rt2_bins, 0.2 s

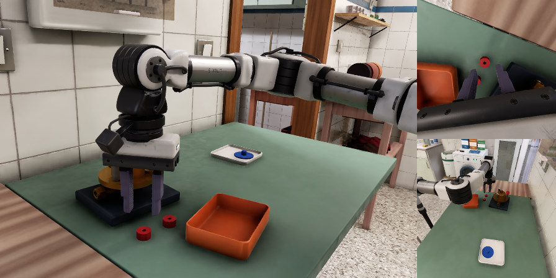R 674 277 918, 0 0 -100, 88 47 0, 36. Base. Camera 322 626 1183, 53 -80 -29, -83 -56 5

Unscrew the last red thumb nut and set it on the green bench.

0 144 120 157 128 128 104 172 128 128 128
